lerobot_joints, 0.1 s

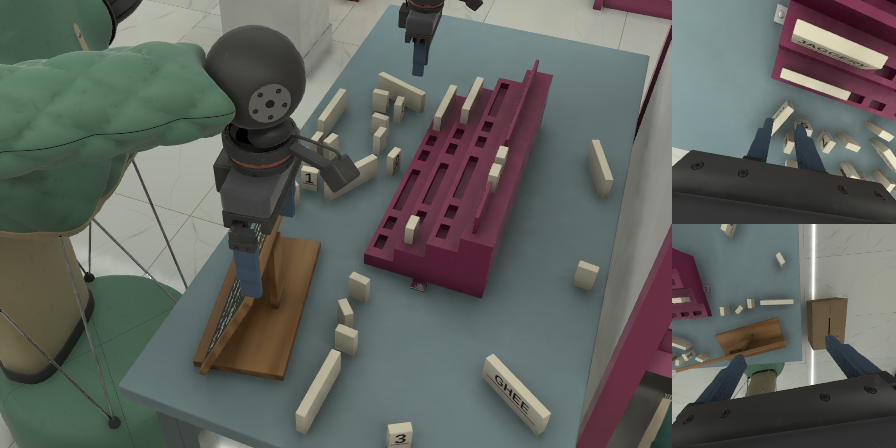R joints -15 125 31 112 -54 87 -144, 618 -407 307, 0 0 -100, 0 -100 0, 110. L joints 121 57 -116 116 -75 83 51, 686 296 103, 1 0 -100, -5 -100 0, 30. Torso joints 499. Base. Camera 813 -919 877, -16 69 -70, 97 24 0
{"right_j1.pos": -14.7, "right_j2.pos": 125.4, "right_j3.pos": 30.6, "right_j4.pos": 112.1, "right_j5.pos": -54.1, "right_j6.pos": 87.3, "right_j7.pos": -144.5, "right_grip.pos": 100, "left_j1.pos": 121.4, "left_j2.pos": 56.9, "left_j3.pos": -116.4, "left_j4.pos": 115.6, "left_j5.pos": -75.3, "left_j6.pos": 82.9, "left_j7.pos": 51.0, "left_grip.pos": 27, "t1.pos": 499.1, "forward.pos": 0.0, "left.pos": 0.0, "turn_left.pos": 0.0}

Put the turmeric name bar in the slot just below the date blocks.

{"right_j1.pos": -14.7, "right_j2.pos": 125.5, "right_j3.pos": 30.7, "right_j4.pos": 112.0, "right_j5.pos": -54.0, "right_j6.pos": 87.4, "right_j7.pos": -144.5, "right_grip.pos": 100, "left_j1.pos": 120.9, "left_j2.pos": 60.3, "left_j3.pos": -115.9, "left_j4.pos": 119.2, "left_j5.pos": -76.7, "left_j6.pos": 83.7, "left_j7.pos": 31.4, "left_grip.pos": 27, "t1.pos": 498.0, "forward.pos": 0.0, "left.pos": 0.1, "turn_left.pos": 0.0}
